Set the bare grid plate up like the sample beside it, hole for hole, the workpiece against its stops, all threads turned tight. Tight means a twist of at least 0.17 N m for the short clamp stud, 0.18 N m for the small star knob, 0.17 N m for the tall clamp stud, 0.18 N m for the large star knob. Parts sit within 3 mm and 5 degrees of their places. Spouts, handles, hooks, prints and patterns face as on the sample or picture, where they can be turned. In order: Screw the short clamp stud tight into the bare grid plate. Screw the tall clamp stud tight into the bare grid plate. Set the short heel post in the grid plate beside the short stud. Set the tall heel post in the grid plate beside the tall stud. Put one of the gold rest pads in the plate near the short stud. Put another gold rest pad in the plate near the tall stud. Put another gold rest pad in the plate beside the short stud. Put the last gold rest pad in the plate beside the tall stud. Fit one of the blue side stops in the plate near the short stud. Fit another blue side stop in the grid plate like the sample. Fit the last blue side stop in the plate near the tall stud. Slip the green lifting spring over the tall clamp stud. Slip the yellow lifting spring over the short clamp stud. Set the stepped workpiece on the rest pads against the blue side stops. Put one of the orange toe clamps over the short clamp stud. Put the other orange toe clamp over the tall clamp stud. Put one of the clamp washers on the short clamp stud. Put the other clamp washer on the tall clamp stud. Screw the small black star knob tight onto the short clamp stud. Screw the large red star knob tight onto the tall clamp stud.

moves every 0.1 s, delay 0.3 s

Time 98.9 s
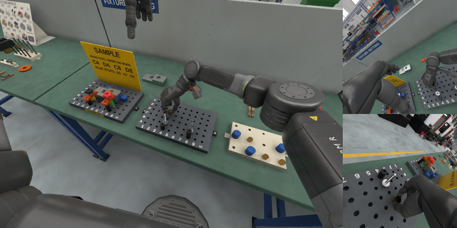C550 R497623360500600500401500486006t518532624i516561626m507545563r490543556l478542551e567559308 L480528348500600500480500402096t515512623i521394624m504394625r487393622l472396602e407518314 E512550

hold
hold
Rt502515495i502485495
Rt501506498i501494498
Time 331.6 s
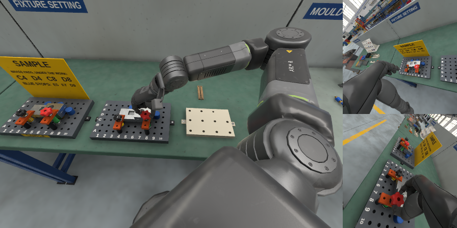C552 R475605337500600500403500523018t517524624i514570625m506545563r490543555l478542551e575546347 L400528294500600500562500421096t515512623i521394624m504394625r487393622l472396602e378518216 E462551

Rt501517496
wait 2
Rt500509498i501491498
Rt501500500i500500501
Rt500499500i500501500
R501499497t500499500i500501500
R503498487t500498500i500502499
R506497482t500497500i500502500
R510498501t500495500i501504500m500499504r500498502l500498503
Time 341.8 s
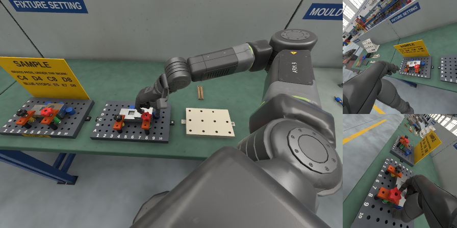C551 R477608342500600500403500523029t515516624i515578625m506543574r490540566l478539559e578546346 L400528294500600500562500421096t515512623i521394624m504394625r487393622l472396602e378518216 E462551

R516499480e514500495
R522499512e526501489
R518499534e525502489
R510499532e515501493
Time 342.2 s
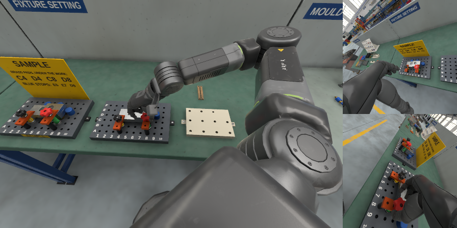C552 R472608333500600500403500522031t514515624i515577625m506543574r490540566l478539559e571546348 L400529294500600500562500421096t515512623i521394624m504394625r487393622l472396602e378518216 E462551

R505500517e506500497
Ri500496500
Ri500499500
hold
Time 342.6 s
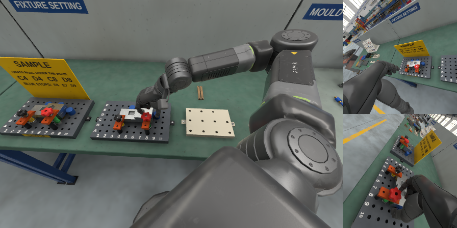C551 R478608341500600500403500523030t515516624i515580625m506543574r490540566l478539559e579547345 L400529294500600500562500421096t515512623i521394624m504394625r487393622l472396602e378518216 E462551

Ri500501500
R498499499
R489499502
R479499500
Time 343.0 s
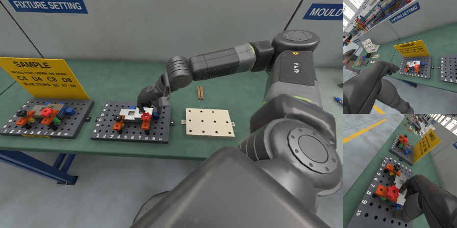C551 R479608342500600500403500523028t515517624i515576625m506543574r490540566l478539559e580547345 L400529294500600500562500421096t515512623i521394624m504394625r487393622l472396602e378518216 E462551

R477499483
R484499464
R502499464
R517499480
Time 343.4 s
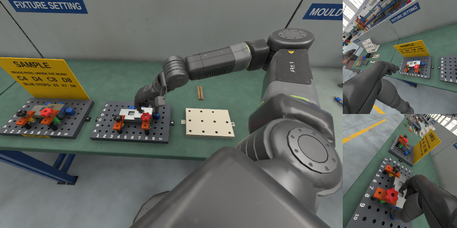C551 R476608342500600500403500523029t515517624i515577625m506543574r490540566l478539559e575546347 L400529294500600500562500421096t515512623i521394624m504394625r487393622l472396602e378518216 E462551

R523499512
R517499533
R502499524e504496498
R491500502i498494500e488495506
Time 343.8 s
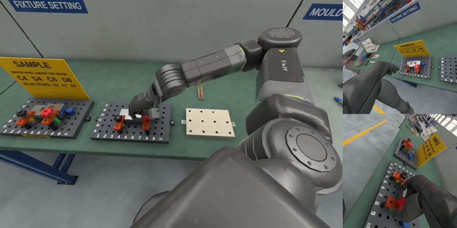C551 R474608332500600500403500523029t515516624i515577625m506543574r490540566l478539559e573547348 L400529294500600500562500421096t515512623i521394624m504394625r487393622l472396602e378518216 E462551

R488499489
Ri500499500
hold
hold
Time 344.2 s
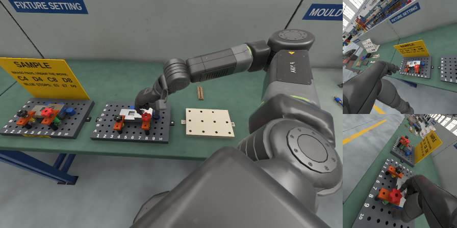C551 R476608339500600500403500523029t515517624i515578625m506543574r490540566l478539559e576547346 L400529294500600500562500421096t515512623i521394624m504394625r487393622l472396602e378518216 E462551

hold
R501500499500486499500t500505500i500495500e501494499 Le501500500
R500500499500471499500
R499499500500467500500i500495500
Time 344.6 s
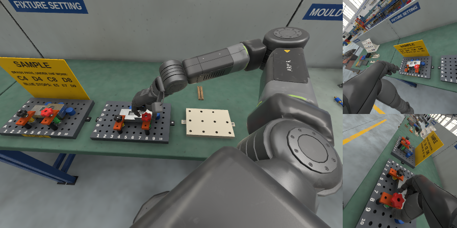C551 R474608337500600500403500523029t515517624i515577625m506543574r490540566l478539559e574546347 L400529294500600500562500421096t515512623i521394624m504394625r487393622l472396602e378518216 E462551

R500499500500479501500t500504500i500495500
R501500500t500504500i500495500
Ri500495500
R501500499500504500500t500505499i501493499
